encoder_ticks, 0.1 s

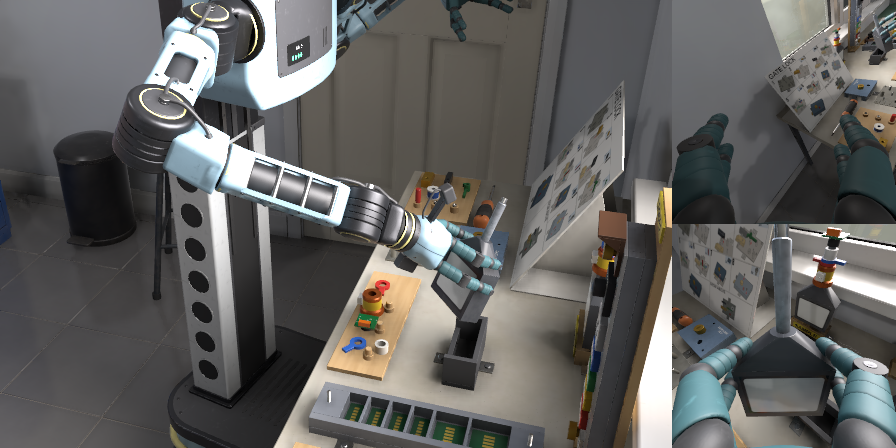R joints 75 73 -101 104 -47 15 -152, 539 -219 160, 56 64 -54, 76 -65 1, 64, tips 19 -40 131, 19 41 132, -19 56 132, -19 -56 133. L joints -35 25 81 116 112 -88 15, 286 498 324, 84 -40 -36, -52 -78 -35, 112, tips 19 66 131, 19 -66 131, -19 -66 131, -19 66 131. Torso joints 704. Base. Camera 854 -1223 834, -42 75 -51, 88 48 0
2896,2879,894,3232,1511,2224,313,64,19,-40,131,19,41,132,-19,56,132,-19,-56,133,1646,2336,2975,3373,3324,1042,2222,112,19,66,131,19,-66,131,-19,-66,131,-19,66,131,704,0,0,2048

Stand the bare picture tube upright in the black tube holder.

2569,2897,1210,3218,1721,2191,60,50,19,-15,126,20,2,122,-17,13,131,-17,-14,132,1646,2336,2974,3373,3324,1043,2222,112,19,66,131,19,-66,131,-19,-66,131,-19,66,131,704,0,0,2048
